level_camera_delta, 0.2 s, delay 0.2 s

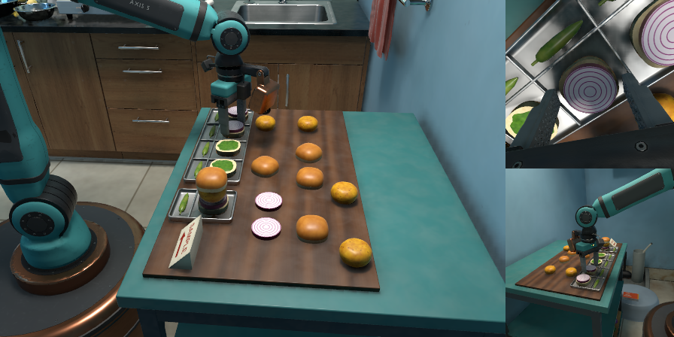R -55 474 932, 0 100 0, 51 0 86, 67. Base. Camera 518, -1 55 84, 100 1 0

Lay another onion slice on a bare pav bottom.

R507475477 B500500500
